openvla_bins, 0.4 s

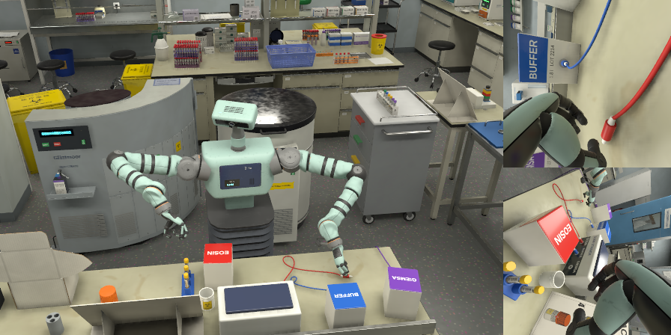R -300 283 1861, -9 99 5, 98 10 -18, 19, tips 14 17 90, 14 62 91, 5 36 62. L 404 441 2008, 57 74 36, 10 -50 86, 14, tips 14 -20 90, 14 -58 91, 5 -37 62. Base. Camera 1427, -1 -87 -50

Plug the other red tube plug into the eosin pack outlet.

128 128 128 128 128 128 61 128 128 128 128 128 128 128 128 128 129 147 139 128 128 128 50 128 129 129 128 126 129 128 128 128 128 128 128
